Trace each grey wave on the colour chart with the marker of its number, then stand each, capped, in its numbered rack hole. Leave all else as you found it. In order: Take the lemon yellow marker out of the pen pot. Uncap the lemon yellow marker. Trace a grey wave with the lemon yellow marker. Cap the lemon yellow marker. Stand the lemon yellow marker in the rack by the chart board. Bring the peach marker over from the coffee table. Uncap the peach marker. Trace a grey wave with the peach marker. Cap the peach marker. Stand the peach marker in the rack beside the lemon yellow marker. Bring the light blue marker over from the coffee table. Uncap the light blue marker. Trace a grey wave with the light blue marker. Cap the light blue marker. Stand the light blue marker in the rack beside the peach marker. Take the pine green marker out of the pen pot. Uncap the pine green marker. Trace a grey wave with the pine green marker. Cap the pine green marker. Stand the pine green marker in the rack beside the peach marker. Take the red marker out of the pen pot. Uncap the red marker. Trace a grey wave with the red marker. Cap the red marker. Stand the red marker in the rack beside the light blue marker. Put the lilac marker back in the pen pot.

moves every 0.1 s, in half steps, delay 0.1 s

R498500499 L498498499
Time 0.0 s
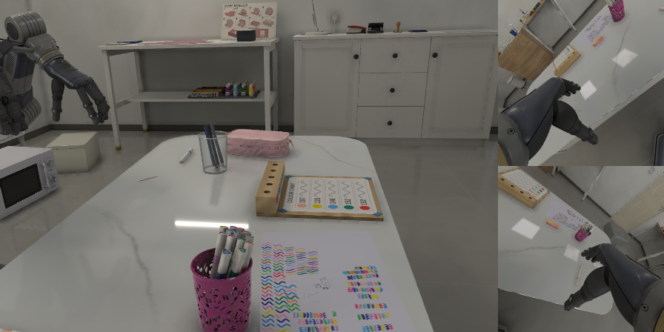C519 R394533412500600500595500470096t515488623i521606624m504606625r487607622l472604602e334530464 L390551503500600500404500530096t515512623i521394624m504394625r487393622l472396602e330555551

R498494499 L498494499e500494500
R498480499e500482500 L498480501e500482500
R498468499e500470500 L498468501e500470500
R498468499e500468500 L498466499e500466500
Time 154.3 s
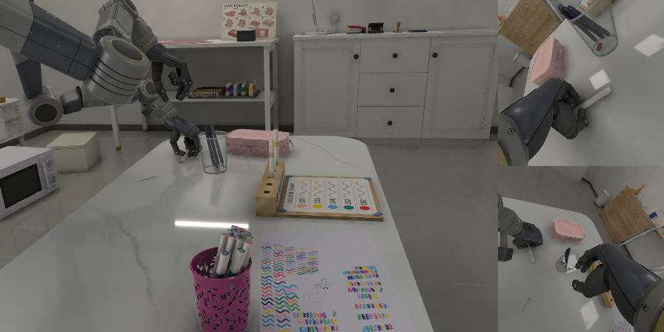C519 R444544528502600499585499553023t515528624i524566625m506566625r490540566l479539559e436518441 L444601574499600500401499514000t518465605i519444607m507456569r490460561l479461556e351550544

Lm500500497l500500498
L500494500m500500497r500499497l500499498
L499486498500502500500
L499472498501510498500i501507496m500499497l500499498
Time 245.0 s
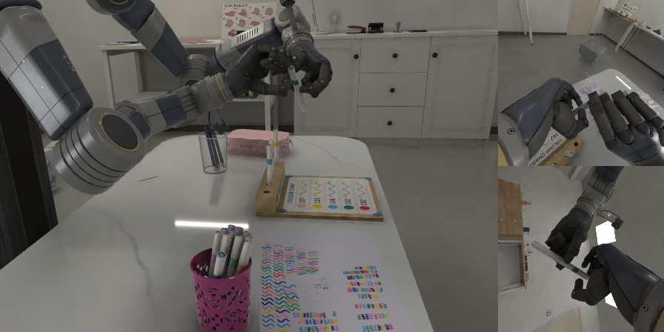C519 R518525459589503455536434566014t517527606i517567607m506544574r490540566l479539559e443538388 L518535466451561438417488554001t518466606i519445609m507455564r490457557l478458552e459534544

Ri500495500
Rt500501500i501495500
Rt500501500i501495500
Rt500502500i501495500
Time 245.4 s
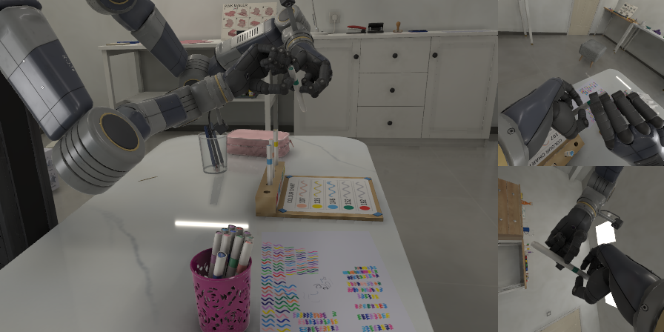C519 R518524459589503455536434566006t518532606i518561608m506544574r490540566l479539559e443538388 L518535466451561438417488554001t518466606i519445609m507455564r490457557l478458552e459534544

Rt500503500i500495500
Rt500504500i500495500
Rt500500499i500499499
Rt500503498i501496497m500500498r500500498l500500499
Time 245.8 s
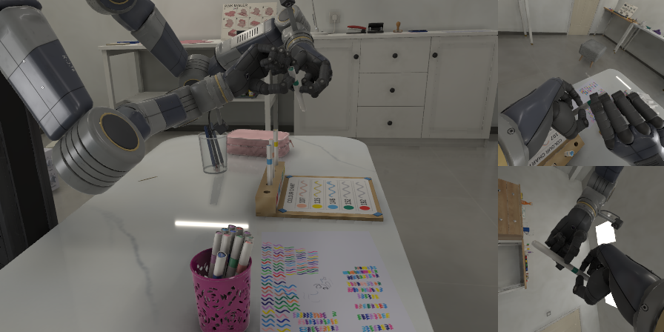C519 R518524459589503455536434566002t518533607i518557609m506544574r490540566l479539559e443538388 L518535466451561438417488554001t518466607i519445609m507455564r490457557l478458552e459534544

Rt501506496i502494495m500500497r500500497l501500497
Rt501507496m500500497
Rt501507497i501493497m500500497r500500497l501501497
Rm500500497r500500497l501501497
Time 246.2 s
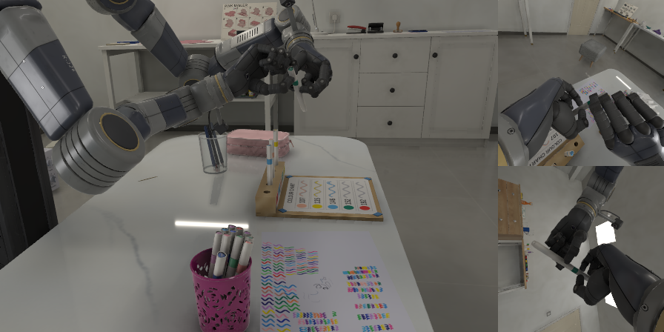C519 R518524459589503455536434566000t518534605i520556607m506544571r490540564l479539557e443538388 L518535466451561438417488554001t517466607i519445609m507455564r490457557l478458552e459534544

Rm500500497
Rt500507497m500500497r500500497l500500498
hold
Rm500500497r500501497l500500498
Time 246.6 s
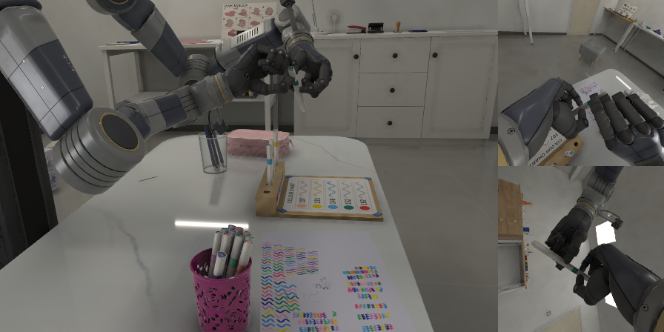C519 R518524459589503455536434566000t518534606i519556608m506544568r490540560l479540554e443538388 L518535466451561438417488554001t517466607i519445609m507455564r490457557l478458552e459534544

Rt501509495i502491495m500500497l500501498 Lt501495498i501507495m500501501r500501501l500501501
Rt502516491i503485490m500501498 Lt502488494i503513491m500501502
R498498499t502520488i503482487m500501499r499501499l500501499 Lt503481489i505518486
R497496497i503482487m500501499 L500502500t503479488i505520485m500499500r500500499l500499499
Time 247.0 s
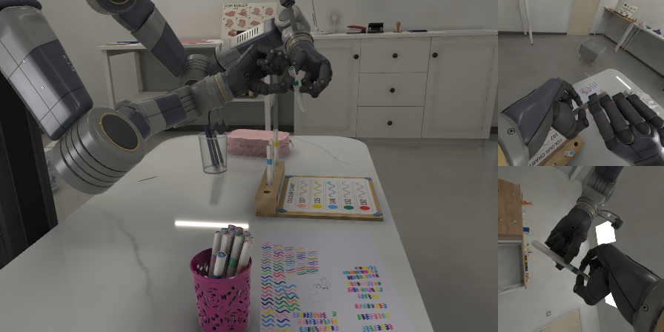C519 R518524459589503455536434566000t518535606i520556608m506544564r490541558l479541552e443538388 L518535466451561438417488554000t518466607i519445608m507456565r490458558l478459552e459534544

R497494495t503521487i504480486r500501499l500501499 L501504504t503479487i505520484m500499498r500499498
R496492493t502521487r500501499 L502506506
R494488491i504481487m500500499 L502508508
R494490493 L502506506
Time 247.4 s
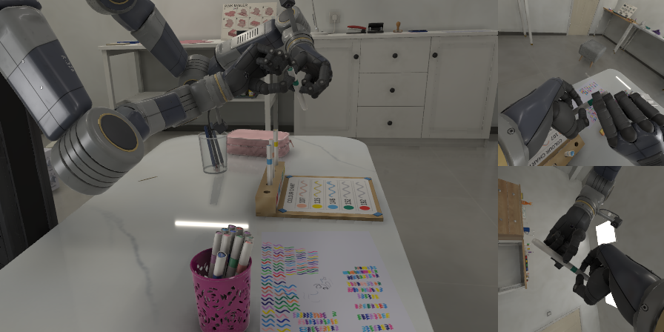C519 R517524459589503455536434566000t519535606i519555607m506545563r490542557l478542551e443538387 L518535466451561438417489554000t519465606i519446608m507455564r490457557l478458552e459534544

R497492495 L502504506
R497496497 L499502502
hold
hold
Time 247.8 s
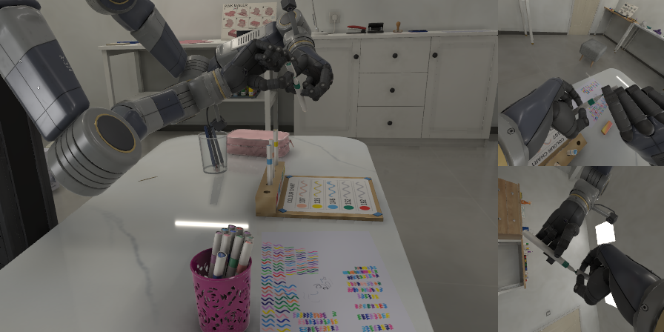C519 R517522457589503455536434566000t517535606i519555608m506545563r490542556l478542551e442538386 L519537467451561438417488554000t519465606i519445608m507455563r490457556l478458551e458535544

hold
R497496497t502517490i503484490r500501499 L501502502t501483491i504517488m500500499l500500499
R497492495t502514492i503487492 L501504504t500487493i503514490
R496492493t502511494i502489494 L502504506t500489495i503512492
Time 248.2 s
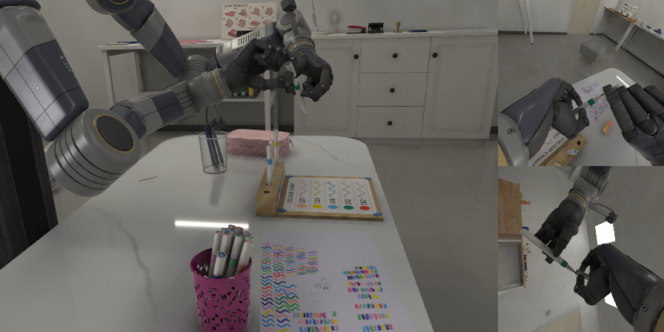C519 R517522457589503455536434566000t517535606i519555608m506545563r490542556l478542551e442538386 L519537468451561438417488554000t519465606i519445608m507455563r490457556l478458551e458535544

R496492493t502510495i502490495 L500504506t499491496i502511493
Rt502509495i502491495 L499502502t499492496i502510493
Rt502508496i502492495 Lt500493497i502509494
Rt502507496
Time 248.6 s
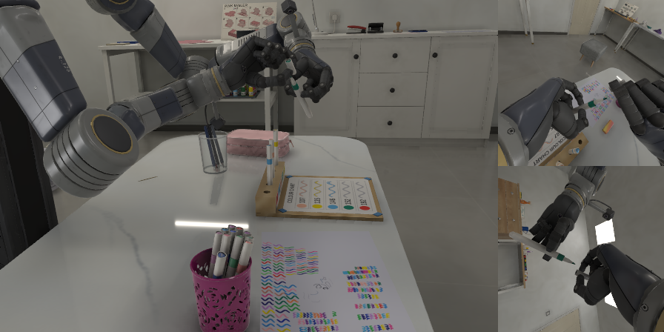C519 R516521456589503455536434566000t517535606i519555608m506545563r490543556l478542551e442538385 L520538469451561438417488554000t517466607i523446608m507455562r490457556l478458551e458535544

Ri500493496 Lt502493497
Li499508495
Rt501507497i500494497 Lt502493497i499507495
hold
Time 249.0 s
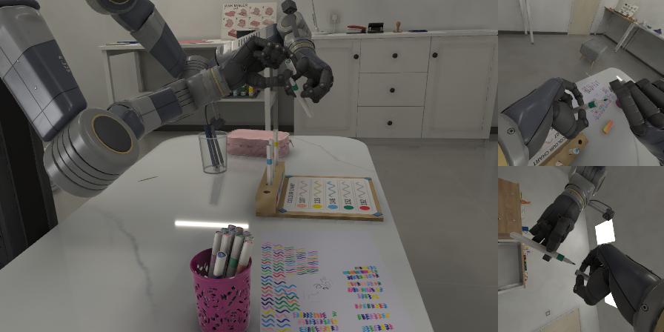C519 R516521456589503455536434566001t518534606i519555608m506545563r490543556l478542551e442538385 L520538469451561438417488554001t518466607i522446608m507455562r490457556l478458551e458535544

Rt501506497 Lt501494497
Li500507496
hold
hold
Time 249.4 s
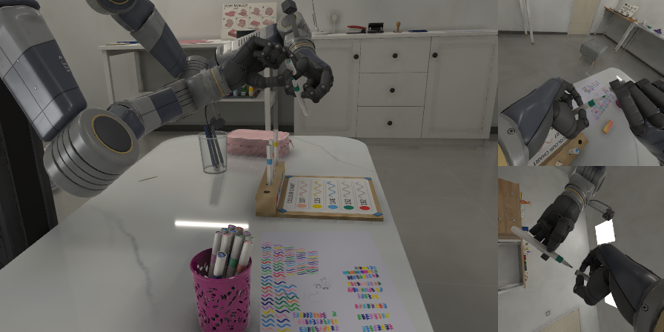C519 R516521456589503455536434566001t518534607i519555608m506545563r490543556l478542551e442538385 L520538469451561438417488554001t518466607i519445608m507455562r490457556l478458551e458535544

hold
hold
R493490487 L503506505505500497500
R489480472 L511516512511500495500
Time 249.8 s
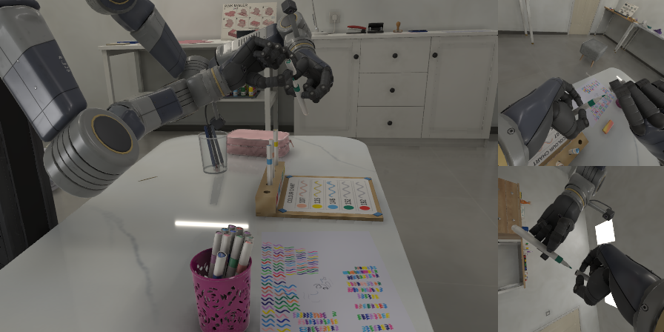C519 R516521456589503455536434566001t518534607i519555608m506545563r490543556l478542551e442538385 L520539469451562438417488554001t518466607i519445608m507455562r490457556l478458551e458535544

R487476450e482490453 L520522513523502492500
R486476431e473484437 L526526512536504487500
R488478421e465480429 L529528509545504482500
R488482421e463476429 L529526507549504481500
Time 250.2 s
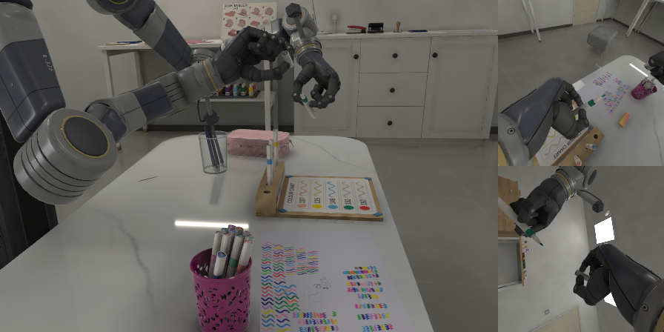C519 R514516444589503455535434566001t518534607i519555608m506545563r490543556l478542551e438536375 L525545473456577454417483553001t518466607i519445608m507455562r490457556l478458551e462531546

R490488437 L529526509549504481500
R493490456 L531528508549504483500e544452493
R497494480 L531530508551504483500
R498498494 L531530508551504481500
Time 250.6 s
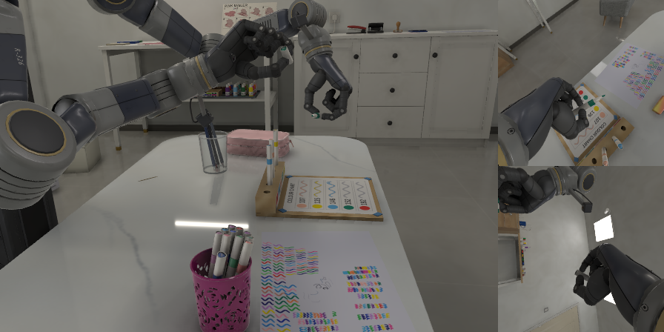C519 R512513432589503455535434566001t518534607i519555608m506545563r490543556l478542551e431532363 L532551475464592483416476549001t518466607i519445608m507455562r490457556l478458551e471521545

L531530508549504481500
L531530508549504481500
L529532509549504481500
L529534507549504481500e529474453
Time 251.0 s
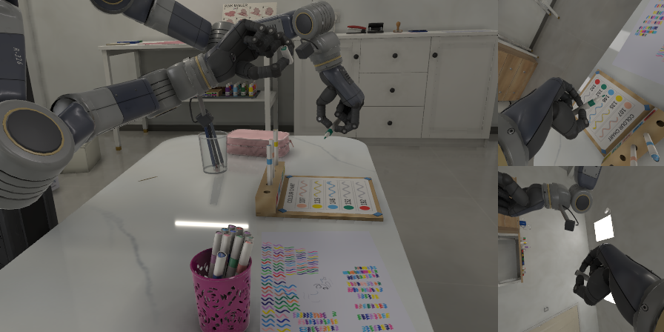C519 R512513431589503455536434566001t518534607i519555608m506545563r490543556l478542551e430531362 L540559479479594526413470540001t518466607i519445608m507455562r490457556l478458551e479513539

L531534508549504481500e528476447
L531534508549504481500e522484441
L529534509549504481500e518492433
L527538509549504481500e511498429
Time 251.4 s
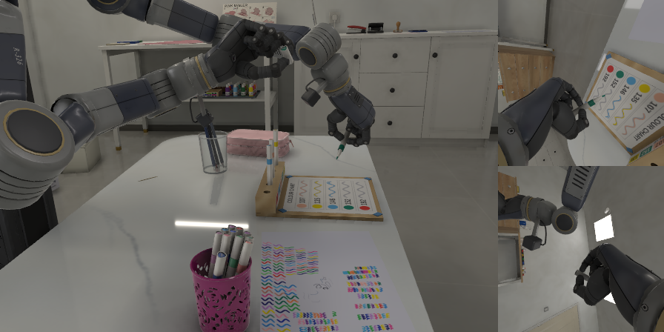C519 R512513431589503455536434566001t518534607i519555608m506545563r490543556l478542551e430531362 L548566483492580559410469531001t518466607i519445608m507455562r490457556l478458551e485509527

L525542508542504485500
L519546508532504488500
L510552506518504491500
L503554503
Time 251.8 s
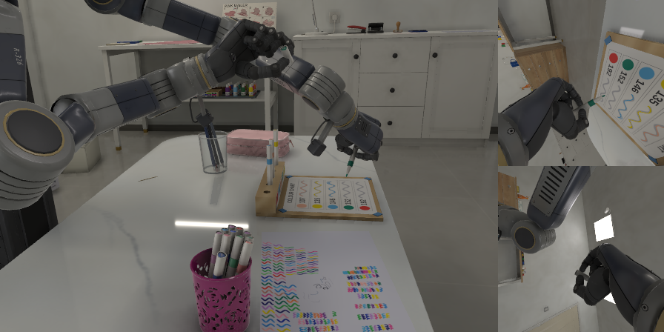C519 R512513431589503455536434566001t518534607i519555608m506545563r490543556l478542551e430531362 L554575485502560580408470524001t518466607i519445608m507455562r490457556l478458551e486510512

L498544501
L496528501500500500500
L498512501
hold
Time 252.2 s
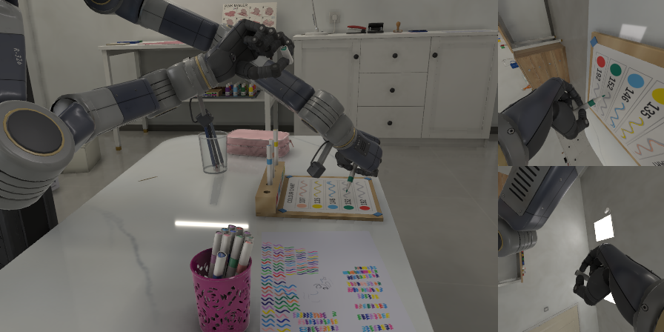C519 R512513431589503455536434566001t518534607i519555608m506545563r490543556l478542551e430531362 L554584486502559581408470524001t518466607i519445608m507455562r490457556l478458551e484514507

hold
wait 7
L499498502
hold
hold
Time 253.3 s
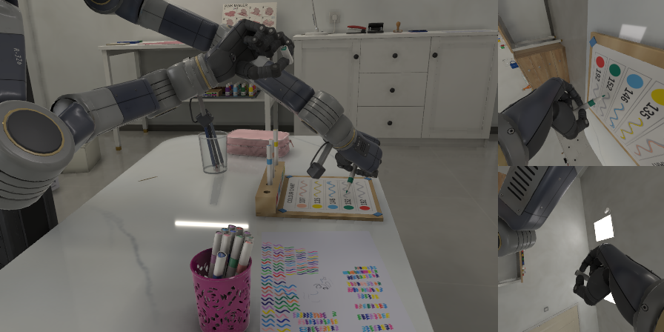C519 R512513431589503455536434566001t518534607i519555608m506545563r490543556l478542551e430531362 L554584486502559581408471524001t518466607i519445608m507455562r490457556l478458551e484514507

hold
L502508501
L505516503
L503516505
L502512508
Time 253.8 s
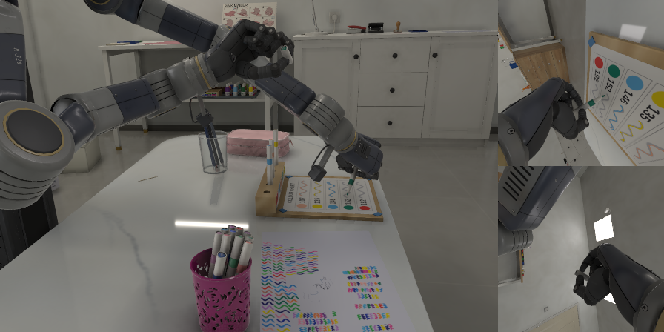C519 R512513431589503455536434566001t518534607i519555608m506545563r490543556l478542551e430531362 L555586486502559581408470524001t518466607i519445608m507455562r490457556l478458551e483515506

L502506506
hold
hold
hold
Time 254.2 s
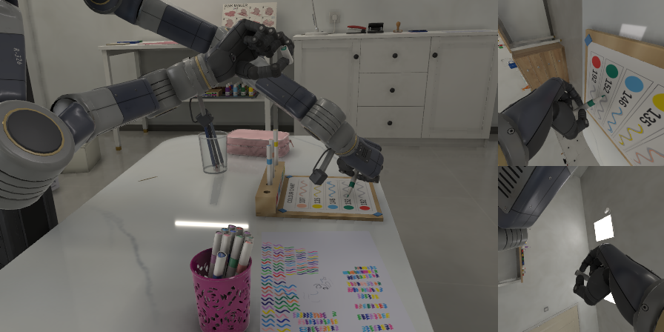C519 R512513431589503455536434566001t518534607i519555608m506545563r490543556l478542551e430531362 L556588487502559581408470524001t518466607i519445608m507455562r490457556l478458551e483516505

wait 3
L493498506
L489498513
L490500517
L495500514
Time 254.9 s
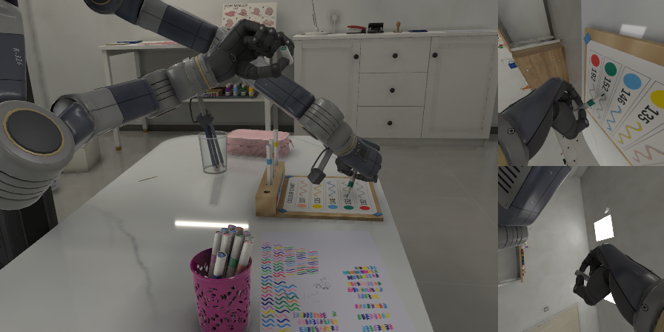C519 R512513431589503455536434566001t518534607i519555608m506545563r490543556l478542551e430531362 L555588488503559581408471524001t518466607i519445609m507455562r490457556l478458551e483516508

L499498513
L503498512
L507498511
L511498510
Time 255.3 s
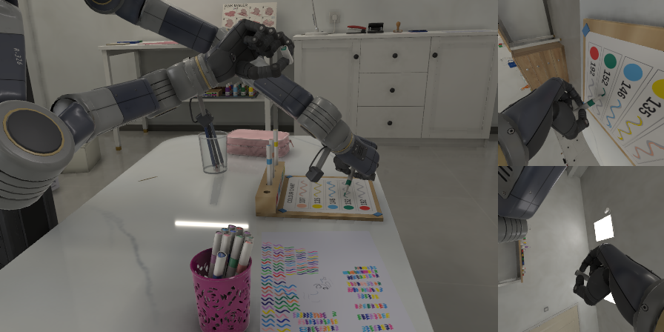C519 R512513431589503455536434566001t518534607i519555608m506545563r490543556l478542551e430531362 L555588491503559581408470524001t518466607i519445609m507455562r490457556l478458551e483516511

hold
hold
hold
hold
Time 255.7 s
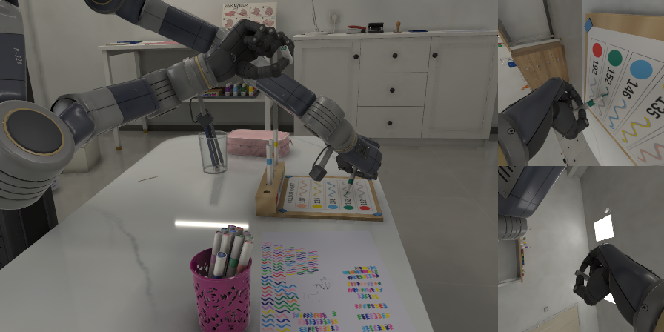C519 R512513431589503455536434566001t518534607i519555608m506545563r490543556l478542551e430531362 L556588492502559581408470524001t518466607i519445609m507455562r490457556l478458551e483516510

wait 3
L503500505
L509500510
L509498510
L507498511
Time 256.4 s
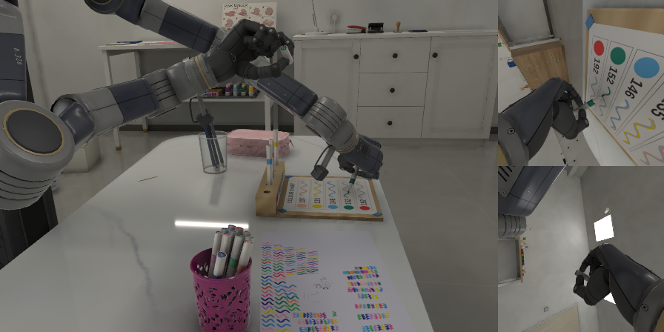C519 R512513431589503455536434566001t518534607i519555608m506545563r490543556l478542551e430531362 L557588493502559581408470524001t518466607i519445609m507455562r490457556l478458551e483516510

L501498512
L497498513
L493498514
L489498513e502496516
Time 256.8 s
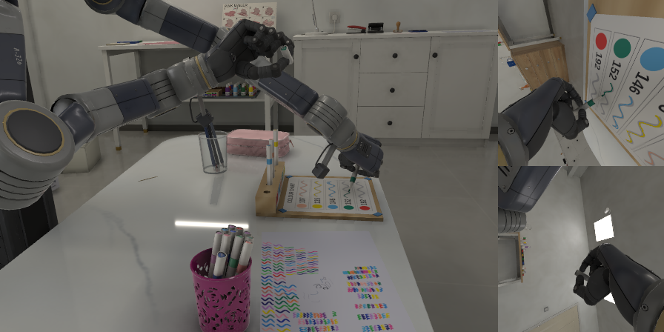C519 R512513431589503455536434566001t518534607i519555608m506545563r490543556l478542551e430531362 L558588496502559581408470524001t518466607i519445609m507455562r490457556l478458551e483516512

L489500513
L491498513
R498500501 L492498508
hold
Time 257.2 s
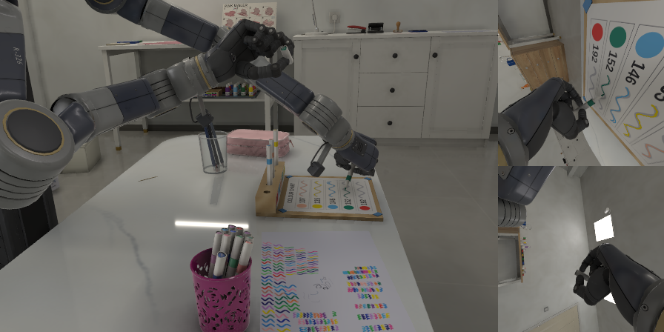C519 R512513431589503455536434566001t518534607i519555608m506545563r490543556l478542551e430531362 L556588498502559581408471524001t518466607i519445609m507455562r490457556l478458551e483516516

hold
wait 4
L498500507
L499500511
L499498511
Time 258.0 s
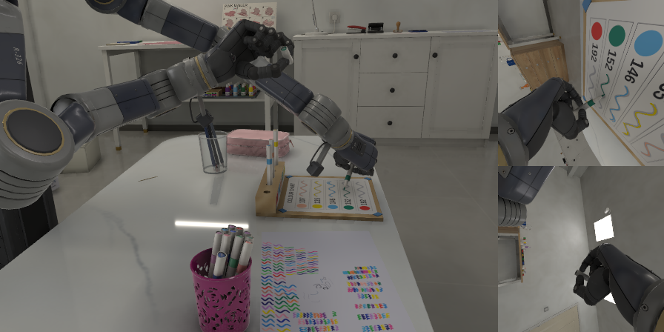C519 R512513431589503455536434566001t518534607i519555608m506545563r490543556l478542551e430531362 L556588499502559581408470524001t518466607i519445609m507455562r490457556l478458551e483516517

L502498508
L506498509
L509498510
L509498510
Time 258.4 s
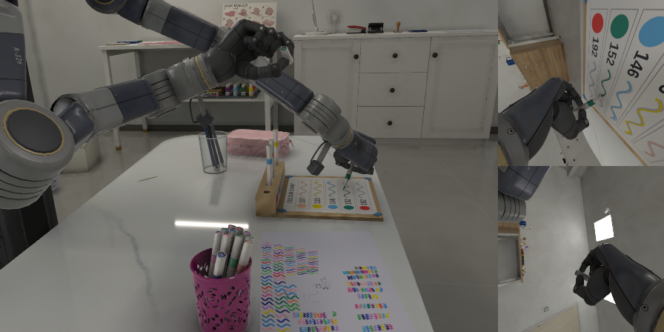C519 R512513431589503455536434566001t518534607i519555608m506545563r490543556l478542551e430531362 L557588501502559581408470524001t518466607i519445609m507455562r490457556l478458551e483516518

L511498510
L510498508
L508498508
L504498509
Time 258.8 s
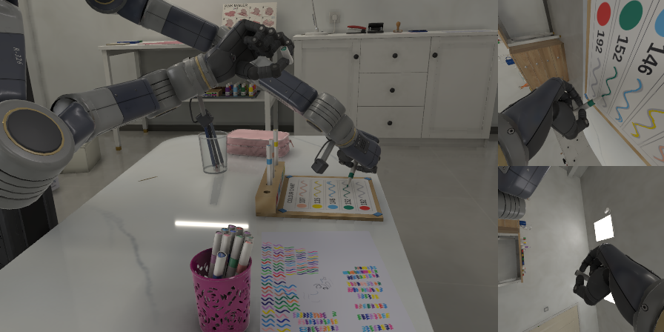C519 R512513431589503455536434566001t518534607i519555608m506545563r490543556l478542551e430531362 L559588503502559581408470524001t518466607i519445609m507455562r490457556l478458551e483515518

L501498510
hold
Rt500506497i501494496
hold
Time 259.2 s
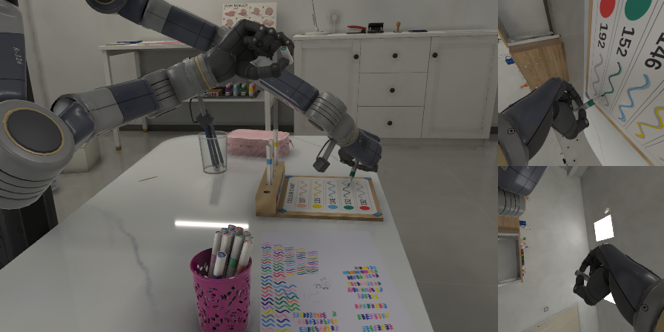C519 R512513431589503455536434566001t518534607i519555608m506545563r490543556l478542551e430531362 L560588505502559581408470524001t518466607i519445609m507455562r490457556l478458551e483515519

hold
hold
hold
hold
L497500505
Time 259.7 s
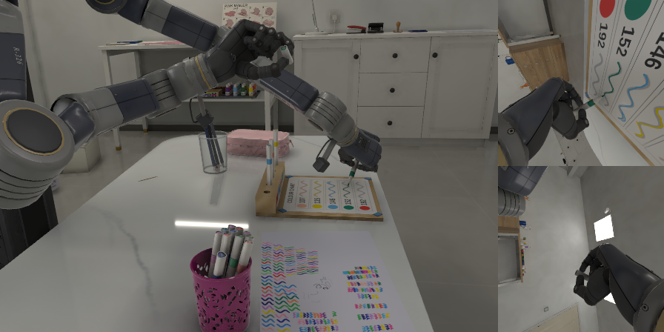C519 R512513431589503455536434566001t517534607i519556608m506545563r490543556l478542551e430531362 L560588505502559581408470524001t518466607i519445609m507455562r490457556l478458551e483515519

L494500510
L491500513
L489498513
L489498513
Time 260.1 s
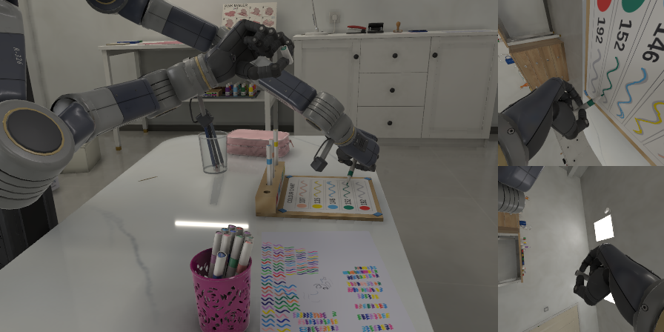C519 R512513431589503455536434566001t517534607i519556608m506545563r490543556l478542551e430531362 L559588507503559581408471525001t518466607i519445609m507455562r490457556l478458551e483516521

L491498513
L493498514
L497500511
L501500510
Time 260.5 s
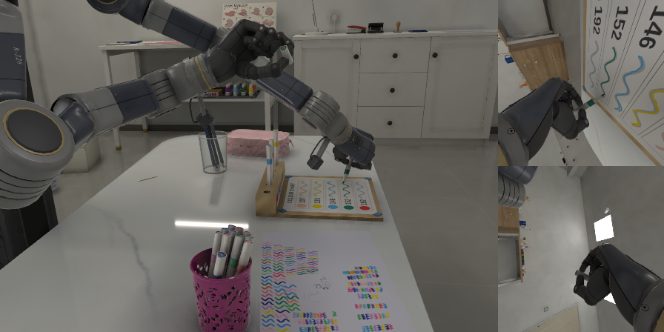C519 R512513431589503455536434566001t517534607i519556608m506545563r490543556l478542551e430531362 L557588509502559581408471524001t518466607i519445609m507455562r490457556l478458551e482516525

L504498509
L509498510
L508496508
L502490499
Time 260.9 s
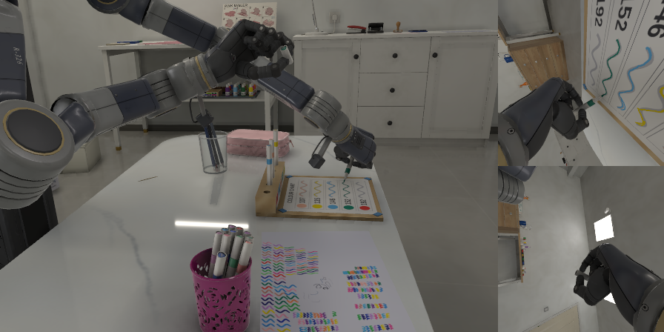C519 R512513431589503455536434566001t517534607i519556608m506545563r490543556l478542551e430531362 L559588512502559581408470524001t518466607i519445609m507455562r490457556l478458551e482516526

L497484495
L497476495
L498472499
L498480501
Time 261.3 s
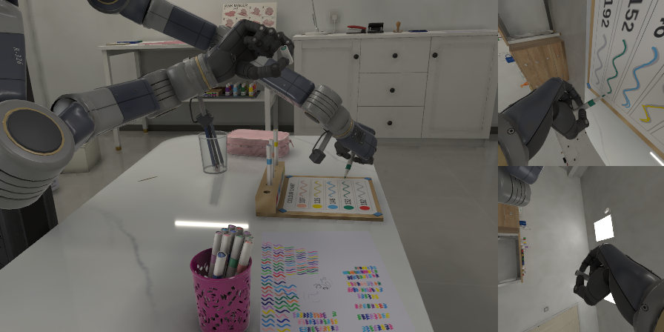C519 R512513431589503455536434566001t517534607i519556608m506545563r490543556l478542551e430531362 L559584511503559581408470524001t518466607i519445609m507455562r490457556l478458551e482515527

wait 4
L498498501
hold
hold
L498484499e503488505
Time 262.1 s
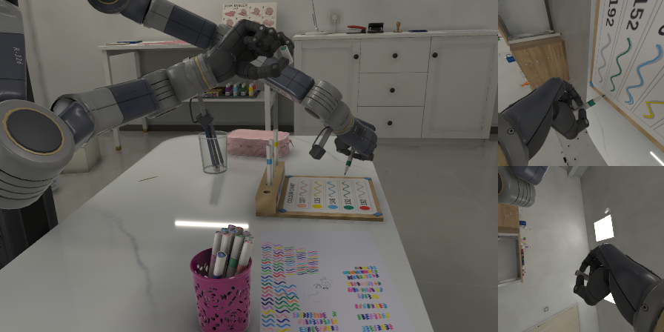C519 R512513431589503455536434566001t517534607i519556608m506545563r490543556l478542551e430531362 L559583511502559581408470524001t518466607i519445609m507455562r490457556l478458551e482514528

L495466497496500501500e508480514
L489452490485498506500
L481446482474496511500
L473450474462496514500
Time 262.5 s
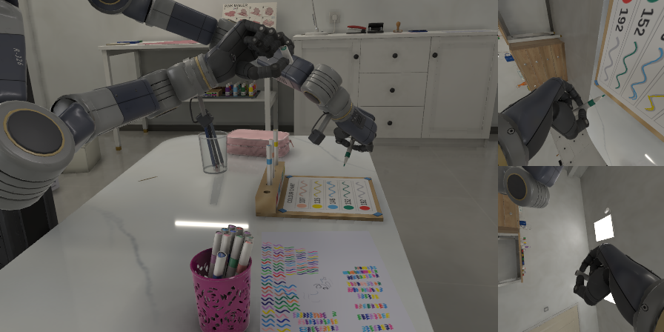C519 R512513431589503455536434566001t517534607i519556608m506545563r490543556l478542551e430532362 L557575509500565576408470526001t518466607i519445609m507455562r490457556l478458551e483511532

L465458468455496516500
L462462466451494519500
L464464466451494519500e484502533
L464464466451494519500
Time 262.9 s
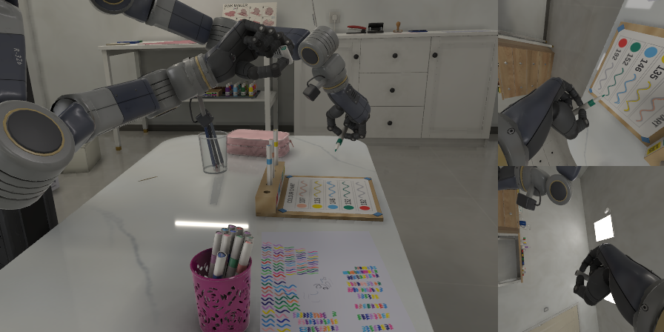C519 R512513431589503455536434566001t517534607i519556608m506545563r490543556l478542551e430531362 L549567501488586549411469534001t518466607i519445609m507455562r490457556l478458551e480510541

L464464466449494519500
R499500504 L462466466449496519500
R501500510 L462466466451496519500
R501502520 L464468466451494519500
